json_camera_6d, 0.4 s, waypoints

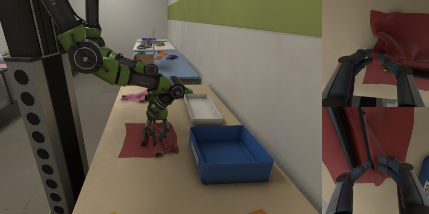R -14 128 904, 1 92 40, 100 -1 1, 15, tips 0 -17 145, 12 15 147, -12 15 147. L -38 59 1067, 0 92 40, 15 40 -91, 10, tips 0 14 146, 12 -13 146, -12 -13 147. Base. Camera 524, 0 -91 -40
{"right": {"position": [-0.014, 0.128, 0.904], "rotation": [-0.013, -0.402, 0.916, 1.000, -0.012, 0.008], "gripper": 0.015, "thumb": [0.000, -0.017, 0.145], "index": [0.012, 0.015, 0.147], "middle": [-0.012, 0.015, 0.147]}, "left": {"position": [-0.038, 0.059, 1.067], "rotation": [0.989, -0.058, 0.138, 0.149, 0.398, -0.905], "gripper": 0.010, "thumb": [0.000, 0.014, 0.146], "index": [0.012, -0.013, 0.146], "middle": [-0.012, -0.013, 0.147]}, "base": [0.000, 0.000, 0.000]}

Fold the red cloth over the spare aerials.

{"right": {"position": [-0.003, 0.110, 0.909], "rotation": [0.129, -0.397, 0.908, 0.992, 0.046, -0.121], "gripper": 0.006, "thumb": [0.000, -0.016, 0.145], "index": [0.012, 0.015, 0.147], "middle": [-0.012, 0.015, 0.147]}, "left": {"position": [-0.068, 0.049, 1.072], "rotation": [0.995, -0.035, 0.091, 0.098, 0.401, -0.911], "gripper": 0.010, "thumb": [0.000, 0.014, 0.146], "index": [0.012, -0.013, 0.147], "middle": [-0.012, -0.013, 0.147]}, "base": [0.000, 0.000, 0.000]}
